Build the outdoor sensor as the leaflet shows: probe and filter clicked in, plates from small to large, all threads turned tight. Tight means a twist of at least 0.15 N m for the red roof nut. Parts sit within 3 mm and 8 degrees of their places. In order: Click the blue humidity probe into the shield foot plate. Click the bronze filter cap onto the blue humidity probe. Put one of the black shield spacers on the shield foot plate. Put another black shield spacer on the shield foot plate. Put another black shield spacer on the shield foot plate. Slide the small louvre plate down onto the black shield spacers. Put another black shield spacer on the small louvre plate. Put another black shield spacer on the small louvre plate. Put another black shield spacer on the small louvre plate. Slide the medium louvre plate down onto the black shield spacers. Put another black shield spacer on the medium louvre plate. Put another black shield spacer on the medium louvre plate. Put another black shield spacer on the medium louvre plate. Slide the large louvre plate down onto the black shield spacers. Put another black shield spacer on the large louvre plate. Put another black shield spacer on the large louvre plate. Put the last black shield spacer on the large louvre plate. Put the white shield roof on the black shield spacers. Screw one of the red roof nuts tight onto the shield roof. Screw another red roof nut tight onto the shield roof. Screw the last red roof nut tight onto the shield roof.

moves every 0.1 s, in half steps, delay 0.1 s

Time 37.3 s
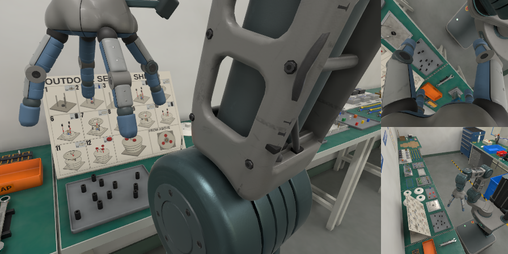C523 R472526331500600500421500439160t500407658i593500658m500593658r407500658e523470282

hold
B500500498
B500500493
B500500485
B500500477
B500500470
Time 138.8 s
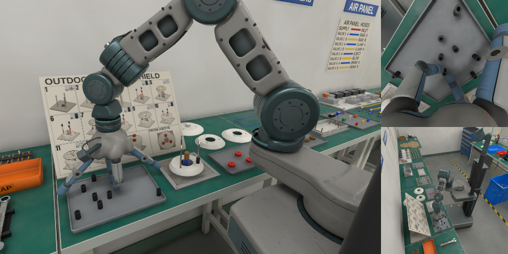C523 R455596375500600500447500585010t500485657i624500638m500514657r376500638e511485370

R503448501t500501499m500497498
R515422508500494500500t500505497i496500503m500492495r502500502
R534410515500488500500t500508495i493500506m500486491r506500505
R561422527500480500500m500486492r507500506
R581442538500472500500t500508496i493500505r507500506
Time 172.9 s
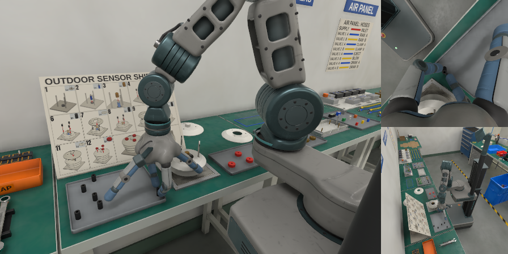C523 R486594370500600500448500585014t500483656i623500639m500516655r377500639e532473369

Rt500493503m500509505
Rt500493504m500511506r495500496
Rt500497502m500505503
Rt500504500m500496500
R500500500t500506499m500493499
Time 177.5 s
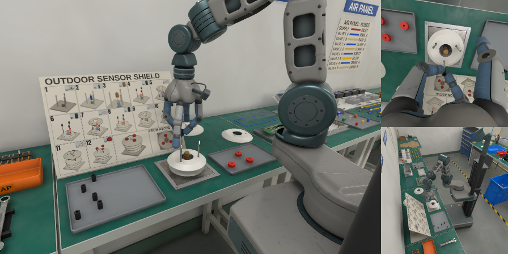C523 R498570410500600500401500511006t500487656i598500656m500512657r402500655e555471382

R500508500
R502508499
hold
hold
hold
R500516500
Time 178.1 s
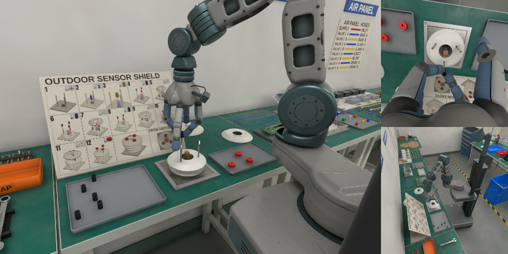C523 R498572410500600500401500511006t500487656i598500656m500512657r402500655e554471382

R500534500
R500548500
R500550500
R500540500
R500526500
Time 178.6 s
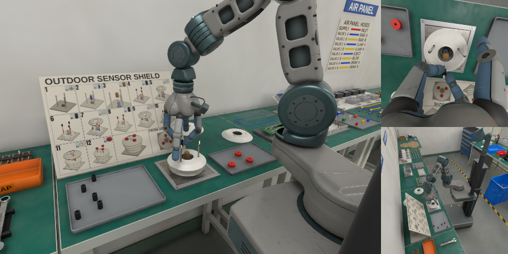C523 R498581410500600500401500511006t500487656i598500656m500512657r402500655e550472384

R500512500
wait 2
Rt500506497m500489494
Rt500502499m500496498
Rt500499500m500501500
Rt500497500m500503500
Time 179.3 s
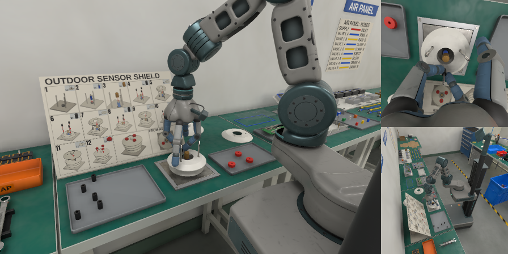C523 R498584410500600500401500511006t500487656i598500656m500512657r402500655e548473385

Rt500495500m500505500
Rt500491500i513500493m500509500r488500493
Rt500494500i518500489r485500491
Rt500497501i520500488r481500488
Ri515500489r485500490
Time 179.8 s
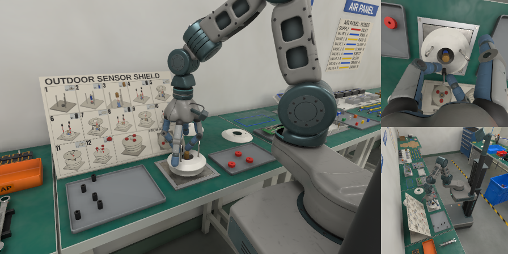C523 R498584410500600500401500511023t500478657i607500651m500520657r394500651e548473385

Ri510500492r489500492
R500494500i506500495r493500495
R500476500t500499500r495500496
R500454500i502500498
R500436500
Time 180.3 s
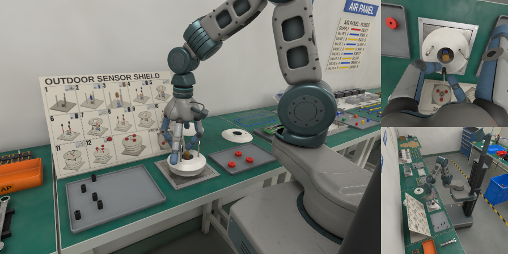C523 R498582410500600500401500511026t500478658i623500639m500523657r377500640e549473384

R497432497
R485456484
R467486468498502501500
R447508450
R433520439500504500500
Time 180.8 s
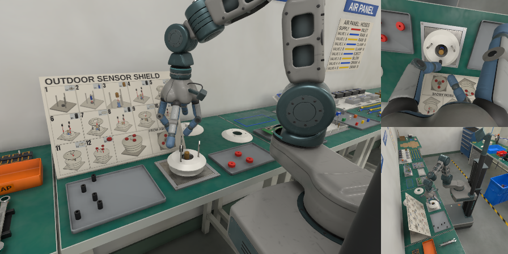C523 R494570407500600500401500511026t500477658i624500638m500523657r376500638e553471381

R427524433500504500500
R428526430500504500500
R428526430500504500500
R428526430500504500500
R426526431500504500500
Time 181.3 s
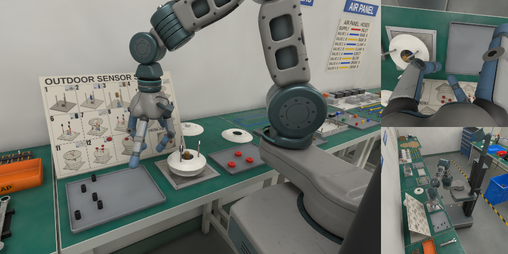C523 R476576389500600500401500515026t500477658i624500638m500523657r376500638e536473376

R427524433501504502500
R429524432499504503500
R429524432499504503500
R432526435500504500500e439532471
R440526443500504500500
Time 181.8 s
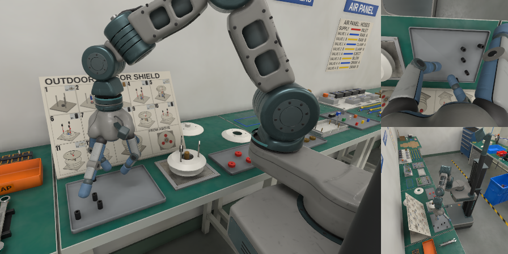C523 R456583371500600500402500519026t500477658i624500638m500523657r376500638e517479368

R463530463
R482534483
R494522495
R500508500
hold
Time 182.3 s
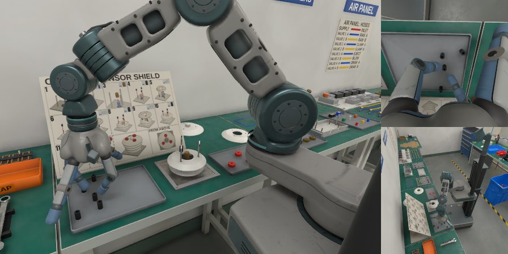C523 R447590362501600500402501521026t500477658i624500638m500523657r376500638e507486364

hold
R501512502t500505500m500496500
R500524500
R500526500t500505500m500496500
R502520499t500505500m500495500
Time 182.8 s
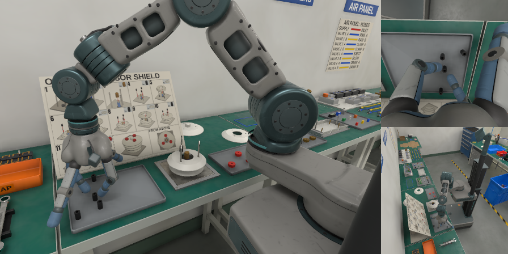C523 R447593362500600500402500521021t500481658i624500638m500520657r376500638e506486364

R502510499t500505500
R500504500t500505500m500495500
Rt500505500m500495500
R501496502t500506500m500495500
R503476501t500503498m500495497
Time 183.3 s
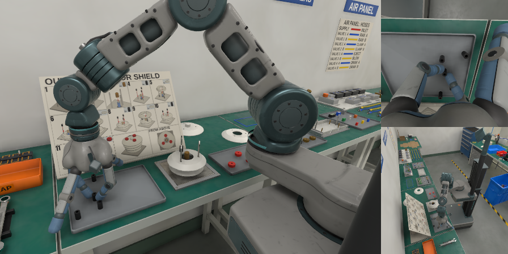C523 R447596362500600500402500521009t500487658i624500638m500515658r376500638e505488364

R508456504500502500500t500506495i497500503m500489493r503500503
R526450517500504500500t500509493i493500506m500484490r507500506
R552456532500508500500i493500506m500486492r507500506
R571458547500510500500i493500506r507500506
R581458552500512500500t500509496i493500505r507500505
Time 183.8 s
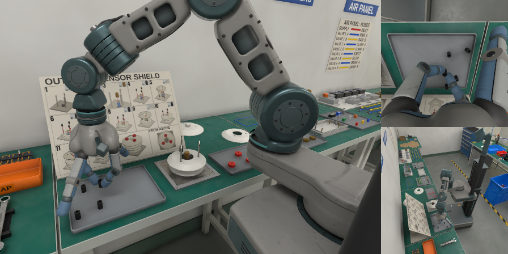C523 R453586366500600500403500524006t500489656i619500643m500513657r381500643e513481366

R586460555500512500500i493500505r507500505
R589460556499514498500i493500505r507500505
R589460556499514498500i493500505r507500505
R587460557499512498500i493500504r507500505
R586460555499512498500i497500502r504500502
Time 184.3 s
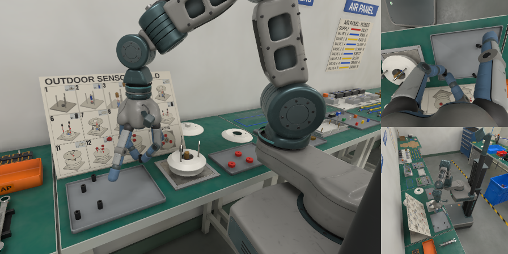C523 R473576379499600500406499534006t500489657i610500649m500513657r390500649e537472373

R586460553499512498500r500500499
R576468548501512497500i498500501r497500498
R563478541501510497500i499500500r498500499
R539502525r503500502
R518522511499502498500i498500501r502500501
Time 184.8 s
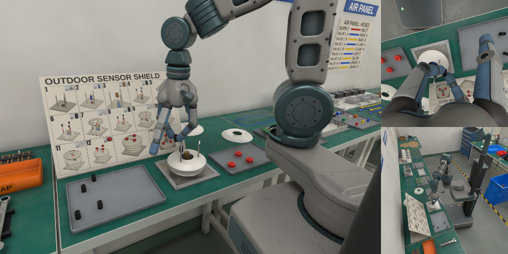C523 R496566393499600500411499545006t500489657i604500653m500513657r392500651e559469375

R503522503i496500502r500500499
Ri495500502r500500499
Rr503500502
Ri497500501r507500504
hold
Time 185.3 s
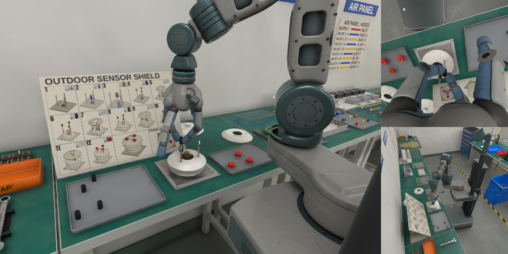C523 R499569395500600500411500546006t500489657i600500655m500513657r395500652e559469376

R500502500i498500501m500486492r502500501
R502506499r501500500
R502508499
R500506500r502500501
R500506500r503500501
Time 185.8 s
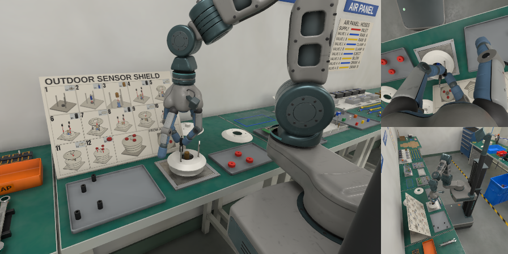C523 R499570395500600500411500546006t500489657i598500656m500513657r400500655e558469376

R500508500
hold
R500502500
hold
hold
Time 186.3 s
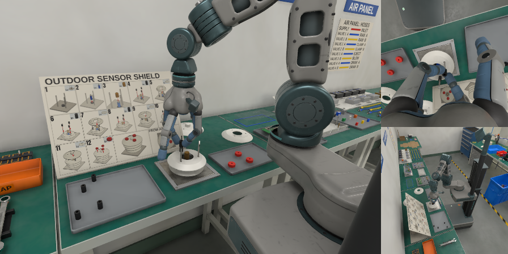C523 R499572395500600500411500546006t500489657i597500656m500513657r403500656e558469376

R500516500
R500534500
R500548500
R500550500
R500540500
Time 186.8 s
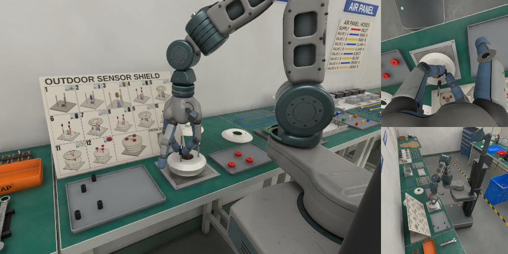C523 R499580395501600500411501546006t500488657i597500656m500513657r403500656e554470377

R500526500
hold
hold
hold
Rt500505498m500493497
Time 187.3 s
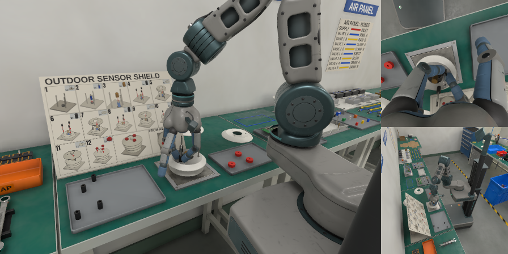C523 R499584395500600500411500546006t500488657i597500656m500513657r403500656e550471379

Rt500499500m500499500
Rt500498500m500502500
R500500500t500496500m500504500
Rt500491500i508500496m500509500r492500496
Rt500491500i515500492r483500490
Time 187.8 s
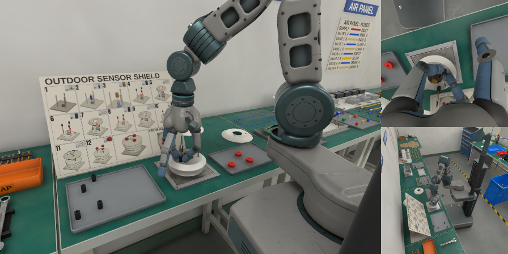C523 R499584395500600500411500546012t500485657i597500656m500516657r403500656e550471379

Rt500494500i515500491m500505500r482500489
Ri514500490r483500488
Ri514500490r487500491
Ri510500493r491500493
R500486500i507500495
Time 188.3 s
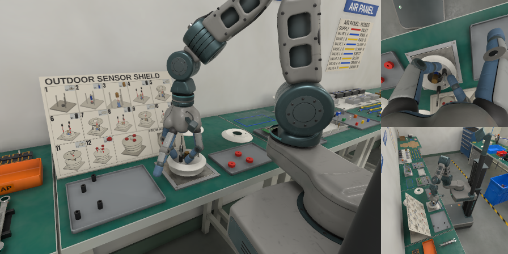C523 R499584395500600500411500546026t500478657i619500643m500523657r380500641e550471379

R500462500i503500497r498500498
R500438500i502500498
R497422499500502500500
R483430486500506500500
R463462470500514500500
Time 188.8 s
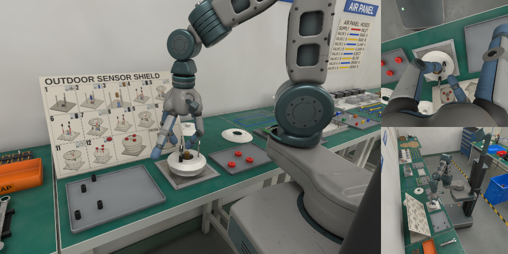C523 R498570394500600500412500547026t500478657i624500639m500523657r376500638e557469376

R443492451500522500500
R429512438499530498500
R420518433500532500500
R420520431500532500500
R420518431500534500500
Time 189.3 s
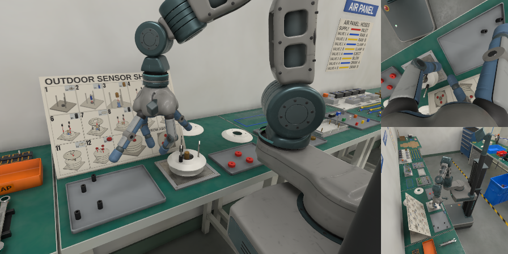C523 R481570380500600500425500566026t500478657i624500638m500523657r376500638e546470372

R420520431501534502500
R420522431501532502500
R422522432499532503500e424524471
R429534440499528503500e427528474
R443556453501522502500
